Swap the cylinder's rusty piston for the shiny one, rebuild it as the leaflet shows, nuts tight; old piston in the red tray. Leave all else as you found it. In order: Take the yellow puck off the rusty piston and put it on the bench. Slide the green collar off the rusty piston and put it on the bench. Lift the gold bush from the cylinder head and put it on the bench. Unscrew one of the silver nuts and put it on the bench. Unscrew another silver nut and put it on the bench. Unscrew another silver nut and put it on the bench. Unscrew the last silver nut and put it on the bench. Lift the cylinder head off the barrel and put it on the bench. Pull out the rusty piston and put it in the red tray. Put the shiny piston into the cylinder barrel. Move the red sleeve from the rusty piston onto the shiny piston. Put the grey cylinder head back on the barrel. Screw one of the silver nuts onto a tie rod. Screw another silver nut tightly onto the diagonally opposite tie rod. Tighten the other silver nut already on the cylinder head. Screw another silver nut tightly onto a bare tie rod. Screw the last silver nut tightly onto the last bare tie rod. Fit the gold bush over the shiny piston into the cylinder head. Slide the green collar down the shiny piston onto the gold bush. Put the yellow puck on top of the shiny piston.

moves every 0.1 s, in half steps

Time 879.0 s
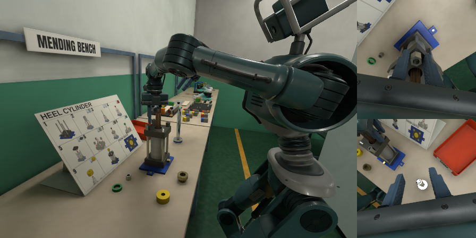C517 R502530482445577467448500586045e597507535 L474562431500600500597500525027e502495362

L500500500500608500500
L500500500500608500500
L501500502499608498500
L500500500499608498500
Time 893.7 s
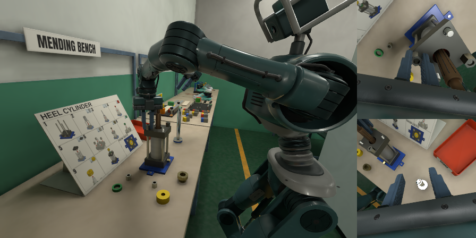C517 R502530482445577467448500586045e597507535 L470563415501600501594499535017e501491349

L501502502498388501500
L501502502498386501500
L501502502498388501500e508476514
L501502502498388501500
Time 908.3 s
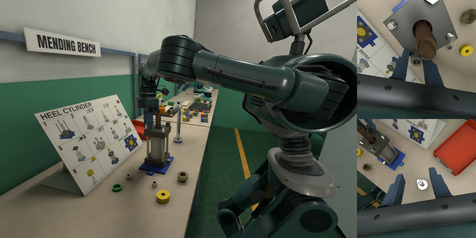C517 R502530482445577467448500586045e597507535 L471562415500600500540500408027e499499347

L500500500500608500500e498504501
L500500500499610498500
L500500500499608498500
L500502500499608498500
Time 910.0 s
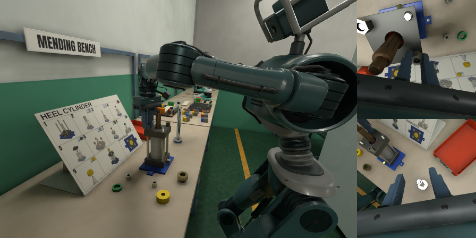C517 R502530482445577467448500586045e597507535 L470562415500600500447500415017e499501346

L501500502501392502500
L501500502501392502500
L502500504501392502500e503486501
L502500504501390502500
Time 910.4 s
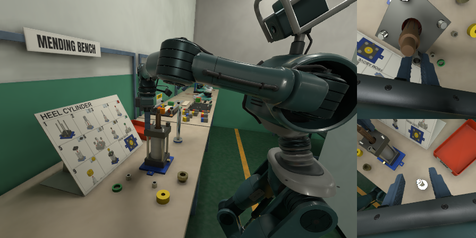C517 R502530482445577467448500586045e597507535 L470562415501600500524500403017e499499346

L502500504499390503500
L502500504499392503500
L502500504499392503500
L502502504499390503500e505480507
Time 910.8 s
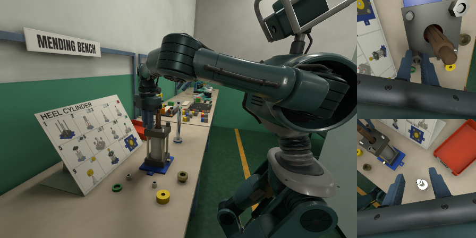C517 R502530482445577467448500586045e597506535 L470562415501600501587499451017e500497347

L502502504499392503500
L502502504499392503500
L502502504499392503500
L500502504499390503500
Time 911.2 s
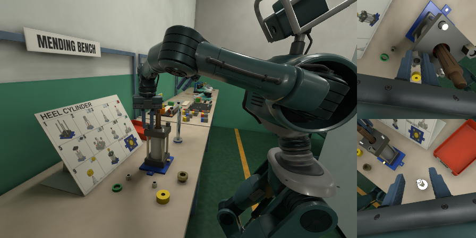C517 R502530482445577467448500586045e597507535 L470562415500600501596499529017e500494347

L500502504498392501500
L499502503498392501500
L499502503498392501500e506480513
L499502503498390501500
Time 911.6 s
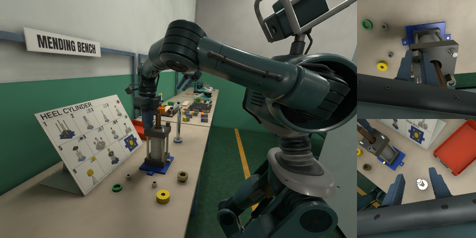C517 R502530482445577467448500586045e597507535 L471562415500600501546499589017e501491348

L499502503496390502500
L499502503496390502500
L498502501498392501500
L498502501498392501500
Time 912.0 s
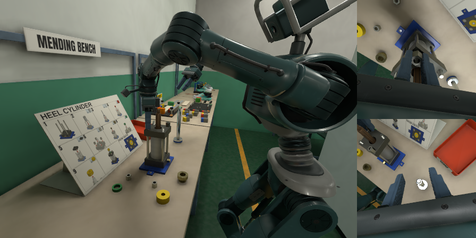C517 R502530482445577467448500586045e597507535 L471562415500600501468499595017e502487350

L498502501498392501500
L500502500498390501500e510478518
L500502500498398501500
L500504500498436501500
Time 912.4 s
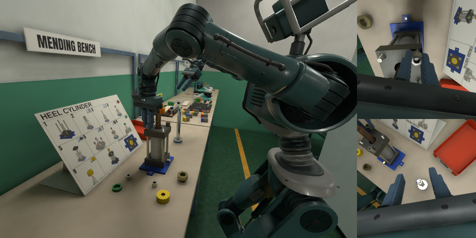C517 R502530482445577467448500586045e597507535 L470562415500600501410500544017e504483352

L500502500498478501510
hold
L500500500498500501500
hold
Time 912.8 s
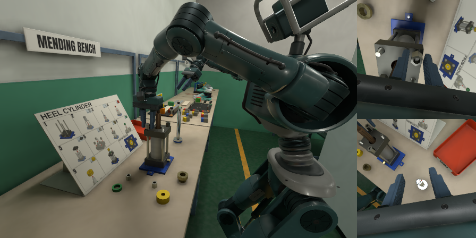C517 R502530482445577467448500586045e597507535 L471562415500600500406500534027e504483353

hold
hold
L500500500500546500500
L500500500499590498500
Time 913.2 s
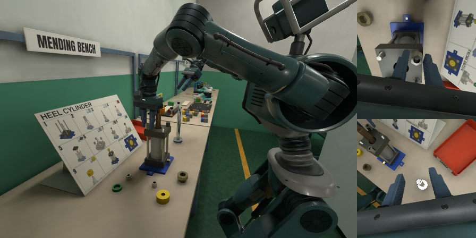C517 R502530482445577467448500586045e597507535 L471562415500600500416500555027e504483353

L499500498499606498500
L498500501500606500500
L500500500502608499500
L500500500499608498500
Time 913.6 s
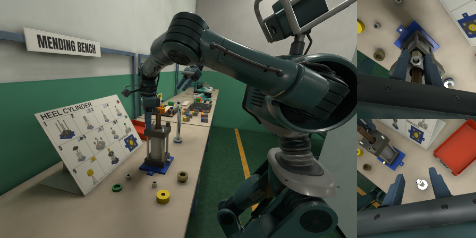C517 R502530482445577467448500586045e597507535 L471562415500600500481500598027e502488350

L500500500499608498500
L500500500500608500500e496510495
L500500500502608499500
L501500502499608498500
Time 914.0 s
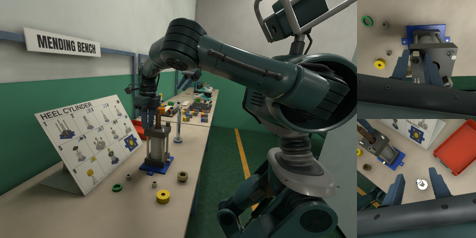C517 R502530482445577467448500586045e597507535 L470562415500600500557500582027e501491349

L500500500499608498500
L500500500500608500500
L500500500502608499500
L500500500499608498500
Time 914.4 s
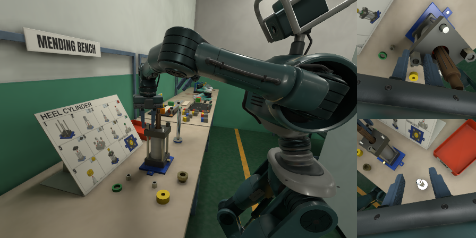C517 R502530482445577467448500586045e597507535 L470562415500600500599500515027e500494347

L500500500499608498500e498506501
L501500502500608500500
L500500500500608500500
L500500500499608498500
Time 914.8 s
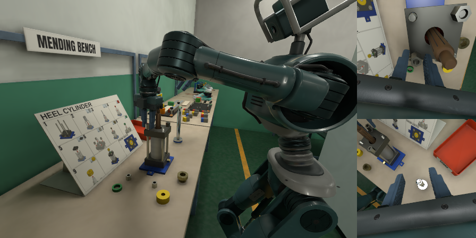C517 R502530482445577467448500586045e597507535 L471562415500600500579500439027e500496347

L498500501499608498500
L500500500501608497500
L500500500501610497500
L500500500500608500500
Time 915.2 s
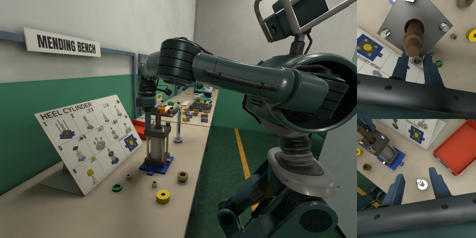C517 R502530482445577467448500586045e597507535 L470562415500600500511500401027e499499346

L500500500500608500500e500500500
L500500500500608500500
L500500500500608500500
L500502500499600498500
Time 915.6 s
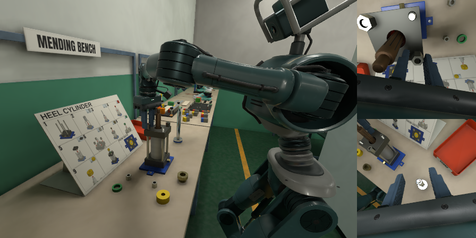C517 R502530482445577467448500586045e597507535 L470562415500600500437500423027e499501346

L500500500499564498500
hold
hold
L500500500500500500473
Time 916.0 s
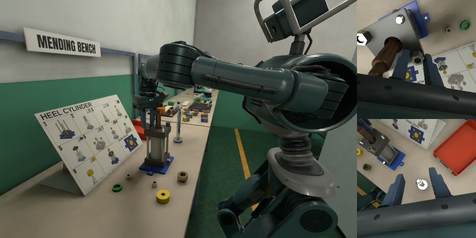C517 R502530482445577467448500586045e597507535 L471562415500600500423500436026e499501346

hold
hold
hold
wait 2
L501500502501456502500
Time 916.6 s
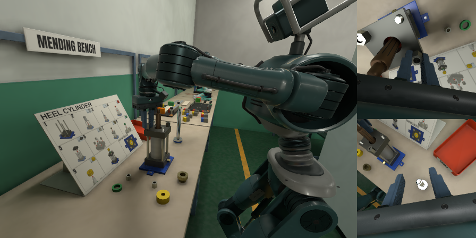C517 R502530482445577467448500586045e597507535 L470562415500600500423500436017e499501346

L501500502501412502500
L501500502501396502500
L503500501501396502500e502488499
L503500501501394502500
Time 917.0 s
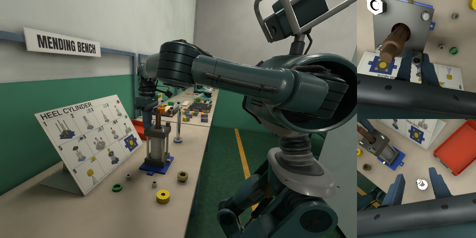C517 R502530482445577467448500586045e597507535 L470562415501600500482500402017e499500346

L503500503499394503500
L502500504499394503500
L502500504499394503500e503482507
L502500504499394503500
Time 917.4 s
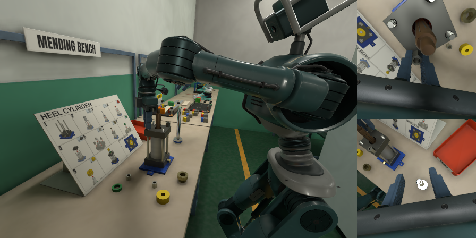C517 R502530482445577467448500586045e597507535 L470562415501600501556500417017e499498346

L502502504499394503500
L502502504499394503500
L502502504499394503500
L502502504499394503500
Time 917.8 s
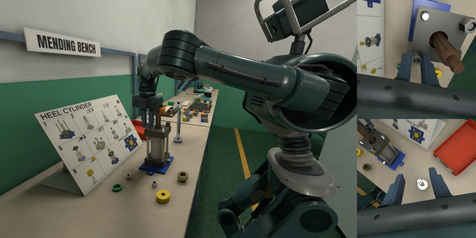C517 R502530482445577467448500586045e597507535 L470562415501600501598500481017e500496346

L502502504498394501500
L500502504498394501500e505482511
L499502503498394501500
L499502503499394503500
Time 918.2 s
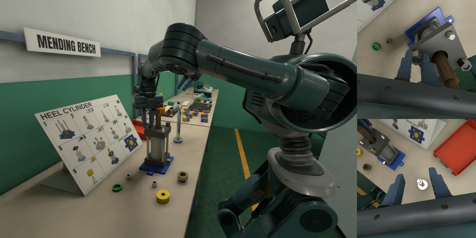C517 R502530482445577467448500586045e597507535 L471562415500600500583500556017e501492348

L499502503501394502500
L499502503501394502500
L499502503501394502500
L499502503501394502500
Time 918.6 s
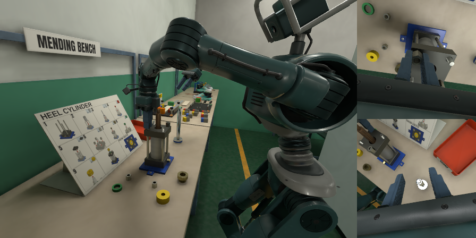C517 R502530482445577467448500586045e597507535 L471562415500600500519500598017e501490349

L498502501501402502500e507480510
L498498501500438500500
L500494500
L498494501500496500500
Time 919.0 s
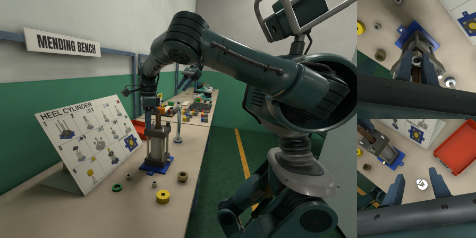C517 R502530482445577467448500586045e597507535 L471561415500600500473500596017e502487350

hold
L500500500
hold
L500498500
L500486500
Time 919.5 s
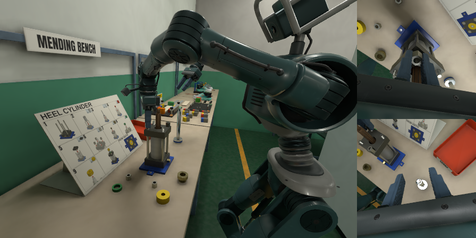C517 R502530482445577467448500586045e597507535 L471560415500600500473500596017e502487350

L500474500500502500500
L499466498500514500500
L499466494500526500500
L497474488500534500500
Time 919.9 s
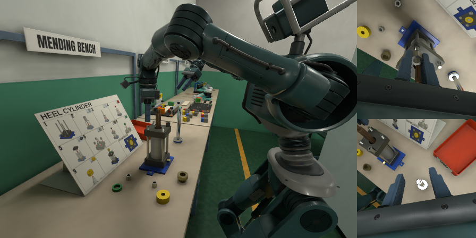C517 R502530482445577467448500586045e597507535 L470553414500600500486500599017e503484349

L497488484500538500500
L498506475499538498500
L497520469499536498500
L496530465500536500500
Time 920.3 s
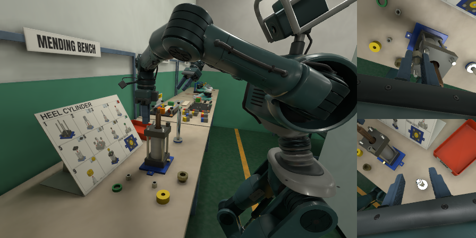C517 R502530482445577467448500586045e597507535 L470555409500600500514500599017e503486344

L496534465500538500500
L497536462500538500500
L497536462500538500500
L495534463500536500500
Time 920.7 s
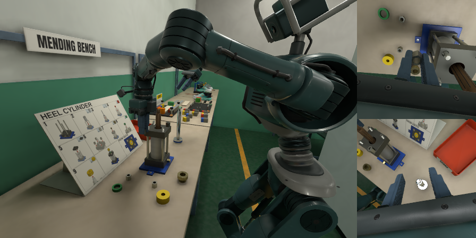C517 R502530482445577467448500586045e597507535 L469563400500600500541500591017e502490337

L495536463500536500500
L496536465500538500500
L497538469499538498500
L496538471499538498500
